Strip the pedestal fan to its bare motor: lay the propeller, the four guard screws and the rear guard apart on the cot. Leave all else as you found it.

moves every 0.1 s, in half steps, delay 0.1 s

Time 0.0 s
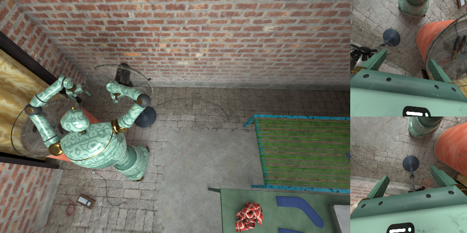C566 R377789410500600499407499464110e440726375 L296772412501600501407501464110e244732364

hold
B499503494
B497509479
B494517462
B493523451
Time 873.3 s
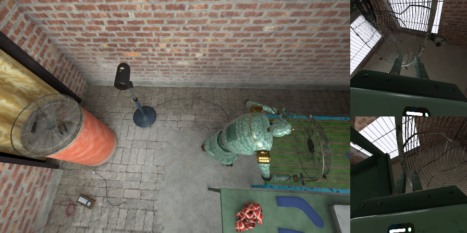C566 R826919257573433489496481598016e718931266 L810892419558444441542459581030e710924476

L513510517
hold
hold
hold
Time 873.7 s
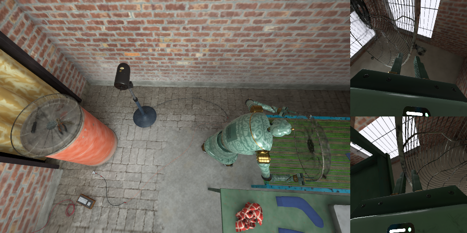C566 R826919257573433490496481598016e718931266 L813895423560444443545465582030e711924476

hold
hold
L500500497
hold
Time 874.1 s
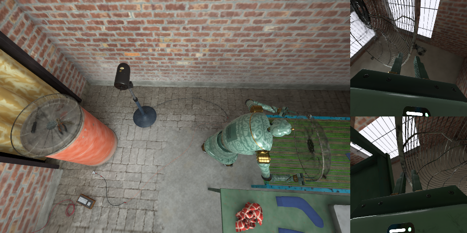C566 R826919257573433490496481598016e718931266 L813895423560444443545465582030e711924476

hold
L500498500
hold
L497502500
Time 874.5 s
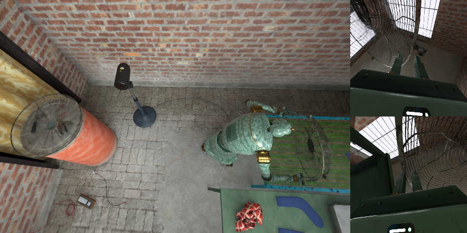C566 R826919257573433490496481598016e718931266 L813895423560444443545465582030e711924476

L485514504
L475530504498500499500
L485546507491502499500
L507556510481504499500
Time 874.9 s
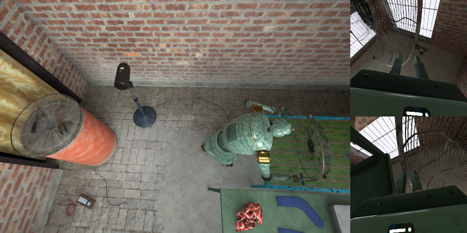C566 R826919257573433489496481598016e718931266 L811898423560443443545465582030e709925476

L531554508478506499500
L548542503481506499500
L546518494488504499500
L539496487493502500500
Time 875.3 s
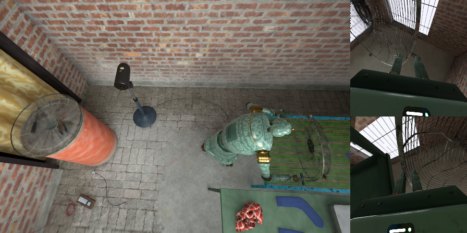C566 R826919257573433489496481598016e718931265 L818910425557435450548477585030e718931465

L533480482
L527474480
L520474483
L514480488
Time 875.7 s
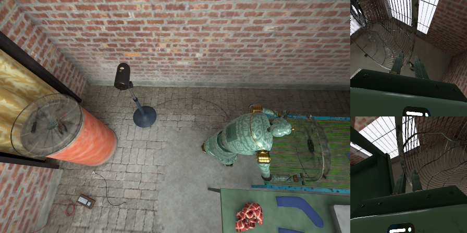C566 R826919257573433489496481598016e718931266 L824906421557433451548479585030e724931462

L506490495
L501496498
hold
hold
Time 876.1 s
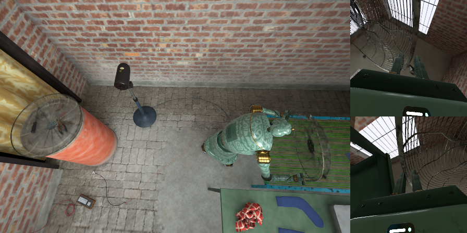C566 R826919257573433489496481598016e718931266 L826905420557434451548479585030e725930462

hold
L502496497
L505492496
L505494496
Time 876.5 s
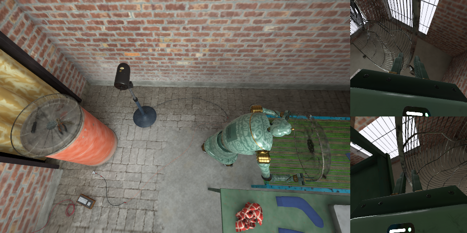C566 R826919257573433489496481598016e718931266 L826904419557434451548479585030e725930461

L501498498
hold
hold
L499498502500500500470
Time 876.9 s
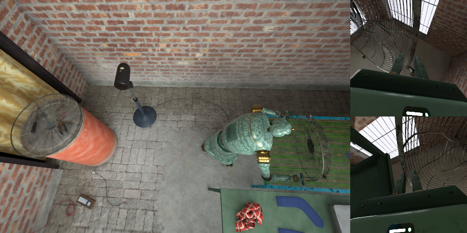C566 R826919257573433489496481598016e718931266 L827904419557434451548479585030e725930461

hold
hold
L498500496
hold
hold
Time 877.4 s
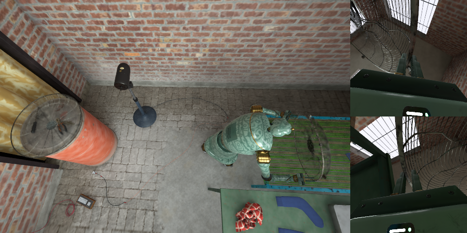C566 R826919256573433489497481598016e718931266 L827903420557434452548479585013e725930461

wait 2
R500470500502502504500 L500474497502500504500
R498446496502502507500 L504450498502500507500
R494438495502502507500 L502440497501500506500
R495452496501504508500e476496482 L501452496501500506500
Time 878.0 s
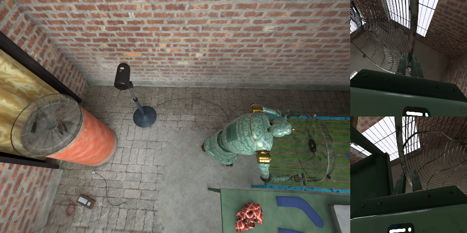C566 R826913256576436489497480598016e715931263 L828898419560437451550482585013e724929464

R499462494502504511500 L502460497502500507500
R499462494502502511500 L504462495504500508500
R500468493503504512500 L505466496503498510500
R499476494502504514500 L505472496505498511500
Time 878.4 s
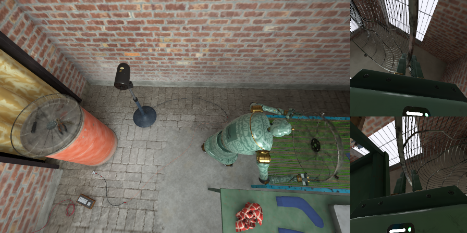C566 R827906255582444489499480598015e709930259 L829890418566443451551487585013e724927467

R498482493502504514500 L505480496505500511500
R498486493503504512500 L504484495503500510500
R498492493502504511500 L504490498504498508500
R498494493502504511500 L504494498504500508500
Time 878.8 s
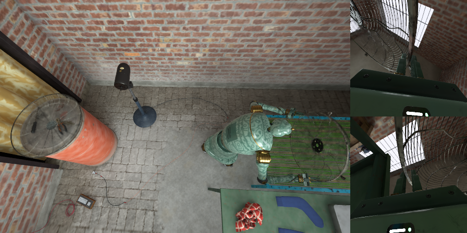C566 R827904255589455489502479598015e705931259 L831887417573452451552493585014e724924470

R498494493502504514500 L502494497504500508500
R499494494502504511500 L504494498504500508500
R500496493502504511500 L504496498504500508500
R500496493502504511500 L502496497504500508500
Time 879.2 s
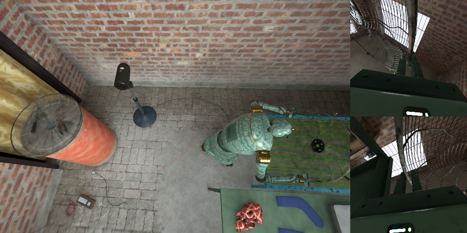C566 R827904254593464489503479598015e704935265 L833887416577460451553498585014e725923472

R499492494502504511500 L501496498504500508500
R499496494502504511500e530536611 L503494500505500506500
R498500496502504511500 L504498498505500506500
R498504493502506511500e532512582 L505498496504500508500
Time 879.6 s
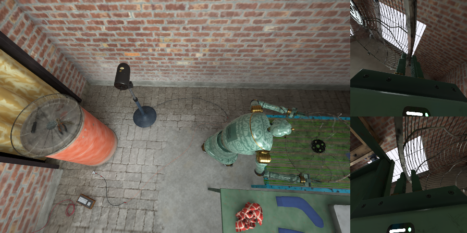C566 R826904254596473490505479598014e708941282 L834888416581468451553503585014e726921473

R499500494501506513500 L502498497504500508500
R499500494502504514500 L504500498504500508500
R500502493501504516500 L505504496506500509500
R499506492501504516500 L505506496505500511500
